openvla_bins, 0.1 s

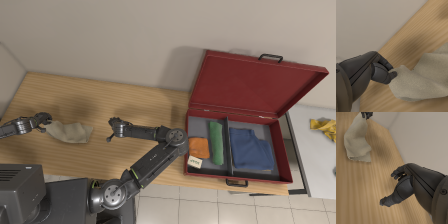R -316 97 1045, -12 44 89, -60 -75 29, 66, tips 13 0 105, 18 78 105, 3 79 105, -11 80 102, -23 80 90. L -708 61 1053, -12 43 90, -10 89 -44, 0, tips 15 -38 101, 13 -51 105, 3 -48 105, -11 -44 102, -23 -45 92. Base. Camera 1965, 12 -44 -89

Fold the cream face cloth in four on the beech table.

122 128 128 129 127 125 210 128 128 128 128 128 128 128 128 128 128 128 128 128 128 128 121 131 132 127 127 126 0 128 128 128 128 128 128 128 128 128 128 128 128 128 128 128 128 128 128
